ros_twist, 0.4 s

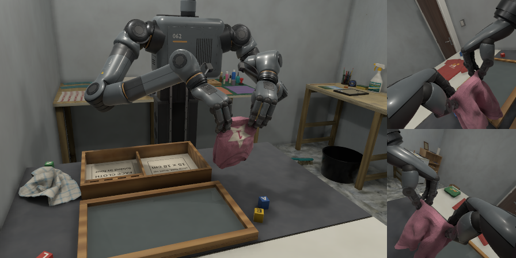R 547 -35 250, 4 27 -96, 94 32 13, 2, tips 16 35 124, 24 54 126, 6 54 126, -13 48 121. L 541 65 251, 5 -28 -96, -94 31 -14, 3, tips 16 -34 123, 24 -54 126, 6 -53 126, -13 -47 121. Base. Camera 1278 -391 541, -88 31 -36, 32 95 4

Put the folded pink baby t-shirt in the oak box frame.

right_twist: {linear: {x: 0.018, y: -0.125, z: -0.003}, angular: {x: 0.04, y: -0.06, z: 0.00}}
right_gripper: {position: 0.000}
right_thumb: {thumb_x: 0.000, thumb_y: 0.000, thumb_z: 0.000}
right_index: {index_x: 0.000, index_y: 0.000, index_z: 0.000}
right_middle: {middle_x: 0.000, middle_y: 0.000, middle_z: 0.000}
right_ring: {ring_x: 0.000, ring_y: 0.000, ring_z: 0.000}
left_twist: {linear: {x: 0.018, y: -0.124, z: 0.001}, angular: {x: -0.02, y: -0.06, z: 0.00}}
left_gripper: {position: 0.000}
left_thumb: {thumb_x: 0.002, thumb_y: -0.004, thumb_z: -0.002}
left_index: {index_x: 0.000, index_y: 0.000, index_z: 0.000}
left_middle: {middle_x: 0.000, middle_y: 0.000, middle_z: 0.000}
left_ring: {ring_x: 0.000, ring_y: 0.000, ring_z: 0.000}
cmd_vel: {linear: {x: 0.000, y: 0.000}, angular: {z: 0.000}}
